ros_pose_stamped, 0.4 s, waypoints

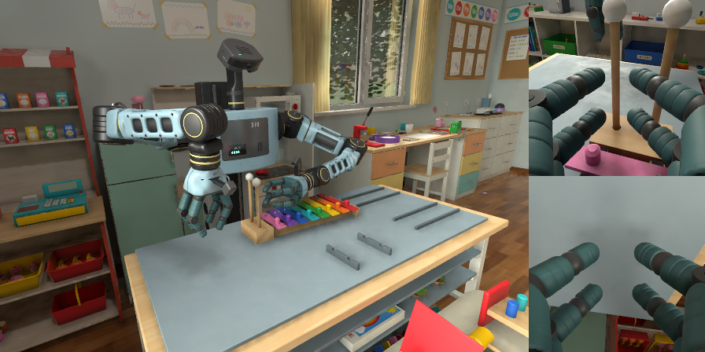R 500 -298 126, -13 -3 -99, 24 -97 0, 25, tips 19 -20 131, 19 21 131, -19 20 131, -19 -20 131. L 423 -84 118, 27 -96 -3, -96 -27 2, 17, tips 19 16 131, 19 -16 131, -19 -16 131, -19 16 132. Base. Camera 1058 -470 390, -83 48 -27, 51 86 -4
right_pose: {position: {x: 0.5001, y: -0.2977, z: 0.1260}, orientation: {x: 0.990, y: 0.122, z: -0.068, w: 0.007}}
right_gripper: {position: 0.0246}
right_thumb: {thumb_x: 0.0189, thumb_y: -0.0202, thumb_z: 0.1315}
right_index: {index_x: 0.0186, index_y: 0.0206, index_z: 0.1314}
right_middle: {middle_x: -0.0186, middle_y: 0.0205, middle_z: 0.1311}
right_ring: {ring_x: -0.0186, ring_y: -0.0199, ring_z: 0.1313}
left_pose: {position: {x: 0.4233, y: -0.0836, z: 0.1184}, orientation: {x: 0.577, y: -0.427, z: 0.551, w: 0.425}}
left_gripper: {position: 0.0167}
left_thumb: {thumb_x: 0.0186, thumb_y: 0.0165, thumb_z: 0.1310}
left_index: {index_x: 0.0186, index_y: -0.0164, index_z: 0.1309}
left_middle: {middle_x: -0.0186, middle_y: -0.0165, middle_z: 0.1309}
left_ring: {ring_x: -0.0186, ring_y: 0.0165, ring_z: 0.1316}
base: {forward: 0.0000, left: 0.0000, turn_left: 0.000}

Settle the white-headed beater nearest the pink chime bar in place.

right_pose: {position: {x: 0.5004, y: -0.2981, z: 0.1257}, orientation: {x: 0.990, y: 0.122, z: -0.068, w: 0.007}}
right_thumb: {thumb_x: 0.0190, thumb_y: -0.0202, thumb_z: 0.1315}
right_index: {index_x: 0.0186, index_y: 0.0200, index_z: 0.1310}
right_middle: {middle_x: -0.0186, middle_y: 0.0206, middle_z: 0.1311}
right_ring: {ring_x: -0.0186, ring_y: -0.0195, ring_z: 0.1309}
left_pose: {position: {x: 0.4377, y: -0.1304, z: 0.1169}, orientation: {x: 0.591, y: -0.429, z: 0.535, w: 0.424}}
left_gripper: {position: 0.0164}
left_thumb: {thumb_x: 0.0186, thumb_y: 0.0158, thumb_z: 0.1309}
left_index: {index_x: 0.0186, index_y: -0.0165, index_z: 0.1309}
left_middle: {middle_x: -0.0186, middle_y: -0.0166, middle_z: 0.1309}
left_ring: {ring_x: -0.0186, ring_y: 0.0164, ring_z: 0.1317}
